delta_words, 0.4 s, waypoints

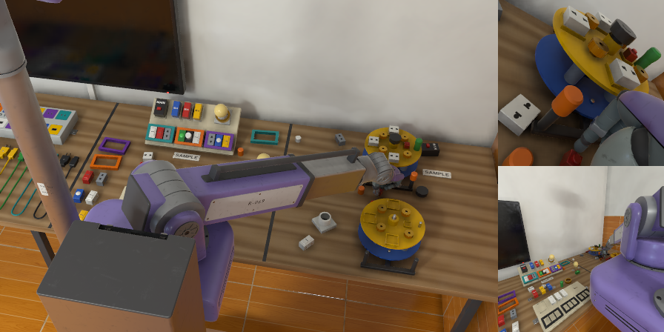R 408 1288 1138, 0 100 0, 63 0 77, 5, tips 15 31 122, 15 66 123, 6 37 87, -8 31 79, -18 32 70. Base. Camera 1312, 0 72 69, 100 0 0

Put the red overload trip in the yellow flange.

R down 2 away 1 close 5t500505499i501496499m500499500r500500500l500500500 B500500500
